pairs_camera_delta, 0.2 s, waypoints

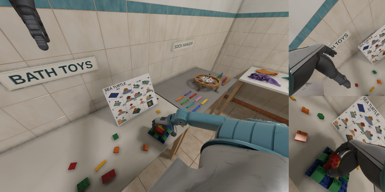R 102 230 663, 0 78 62, -80 -38 47, 57, tips 15 8 124, 24 80 125, 6 80 124. L -246 -135 232, 0 79 62, 63 48 -61, 96, tips 15 12 123, 21 -106 124, 4 -106 125. Base. Camera 635, 0 -79 -61

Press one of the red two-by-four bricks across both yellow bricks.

R: position x=+2 y=+2 z=+0 rotation rx=-0.5 ry=+0.2 rz=-0.3 grip=+5 thumb thumb_x=+0 thumb_y=-3 thumb_z=+0 index index_x=+0 index_y=+2 index_z=+0 middle middle_x=+0 middle_y=+2 middle_z=+0 | L: position x=+1 y=-1 z=+2 rotation rx=-0.2 ry=-0.1 rz=+0.0 | base forward=+0 left=+1 turn_left=+0.0
